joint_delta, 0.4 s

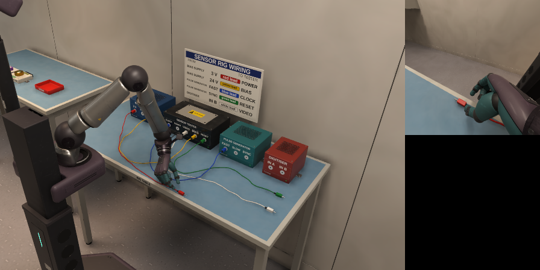R joints 44 49 21 111 109 -70 30, 319 -318 45, 10 -56 -82, -98 -18 0, 14, tips 15 27 124, 15 67 125, 6 43 74, -10 40 66, -22 39 59. Torso joints 759. Base. Camera -628 -1135 1077, 69 49 -53, 60 -80 3

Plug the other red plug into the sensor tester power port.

R503552476460468520501501t500500500i500500500m500501500r500500500l500500500 B500500500
